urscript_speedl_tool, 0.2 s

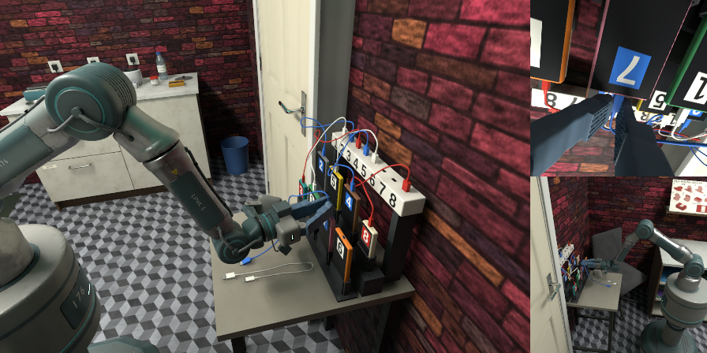R 123 447 589, 92 -7 39, -39 0 92, 9. Base. Camera 1360, -3 52 85, 100 6 0

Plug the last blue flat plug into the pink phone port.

speedl(in_tool([-0.013, 0.000, 0.003, 0.00, 0.00, 0.00]), a=5)
rq_move(255)
set_base([0.000, 0.000, 0.00])
